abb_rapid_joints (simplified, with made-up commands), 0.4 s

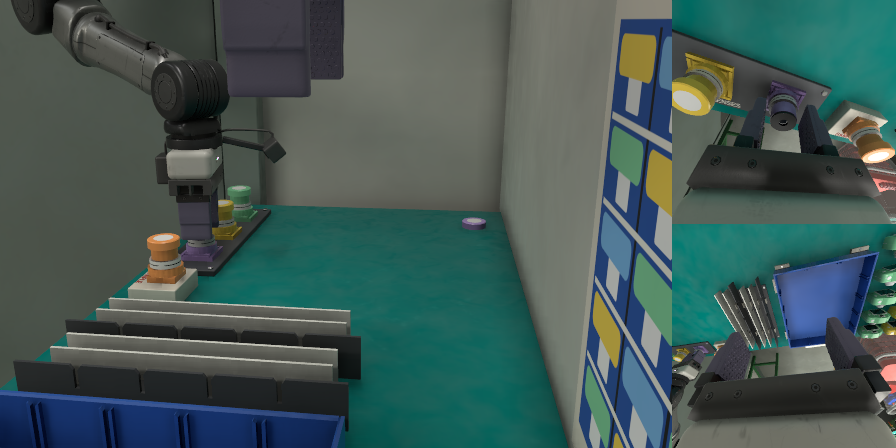R joints 28 46 -50 121 51 -98 57, 385 -229 280, 0 0 -100, 0 -100 0, 94. L joints -29 23 -26 110 6 -74 42, 158 210 51, 0 0 -100, 17 -99 0, 42. Torso joints 604. Base. Camera 467 -595 302, -15 95 -29, 99 16 -1
T_ROB_R: MoveAbsJ [27.6,46.0,-50.3,120.6,50.5,-98.4,56.7], v10, fine, tool0;
T_ROB_R: g_MoveTo 94.0;
T_ROB_L: MoveAbsJ [-28.5,23.4,-26.0,110.1,6.2,-74.4,42.0], v10, fine, tool0;
T_ROB_L: g_MoveTo 42.3;
Set_torso [604.1];
Set_base [0.0,0.0,0.0];

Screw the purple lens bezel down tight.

T_ROB_R: MoveAbsJ [27.6,45.9,-50.4,120.6,50.5,-98.4,56.7], v10, fine, tool0;
T_ROB_L: MoveAbsJ [-34.3,6.4,-9.2,110.4,0.3,-75.5,73.2], v200, fine, tool0;
T_ROB_L: g_MoveTo 24.3;
Set_base [-0.1,0.0,0.0];
